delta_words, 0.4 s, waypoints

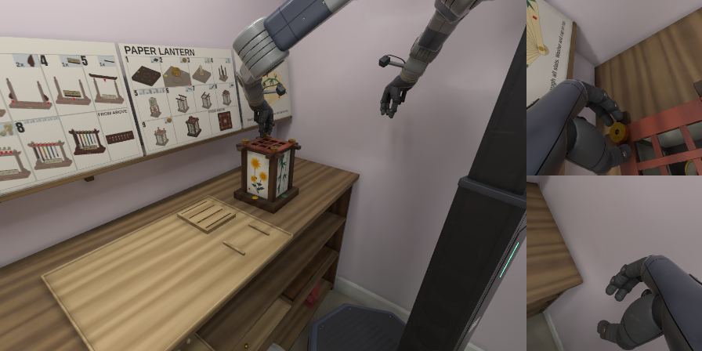R 457 170 947, 0 100 0, 3 0 100, 34, tips 15 23 125, 24 71 126, 6 71 125, -10 40 67, -21 39 60. L 13 266 981, 0 100 -1, -39 -1 -92, 32, tips 15 -23 125, 23 -71 126, 6 -70 125, -10 -41 59, -22 -41 54. Base. Camera 498, 1 41 91, 100 -3 0

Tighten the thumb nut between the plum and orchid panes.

R right 0 open 1t500500500i500500500m500500500r500501499l500500500 L right 2 up 1 away 1 tipaway 1 ccw 35 open 1t500501500i500499500m500500500r500501505l501501505 B500500500
